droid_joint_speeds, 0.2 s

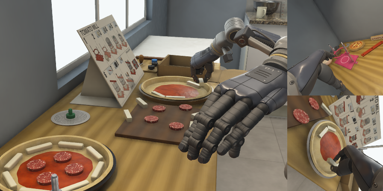R joints 64 47 -74 100 22 -79 1, 522 -339 921, 1 -42 -91, 98 20 -9, 3, tips 15 34 125, 16 61 126, 6 43 73, -10 40 64, -21 39 58. L joints 28 25 14 134 164 97 -173, 355 485 1085, 28 29 -91, -44 -81 -39, 96, tips 15 12 123, 21 -106 124, 4 -106 125, -13 -107 122, -28 -104 102. Torso joints 605. Base. Camera 304 924 1322, 31 -88 -35, -94 -34 2

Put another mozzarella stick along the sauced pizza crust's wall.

[0.10, -0.15, -0.12, -0.03, -0.13, 0.14, -0.02, 1.00, 0.000, 0.000, 0.000, 0.000, 0.000, 0.000, 0.000, 0.000, 0.000, 0.000, 0.000, 0.000, 0.000, 0.000, 0.000, 0.00, 0.00, 0.00, 0.00, 0.00, 0.00, 0.00, 0.00, 0.000, 0.000, 0.000, 0.000, 0.000, 0.000, 0.000, 0.000, 0.000, 0.000, 0.000, 0.000, 0.000, 0.000, 0.000, 0.000, 0.000, 0.000, 0.00]
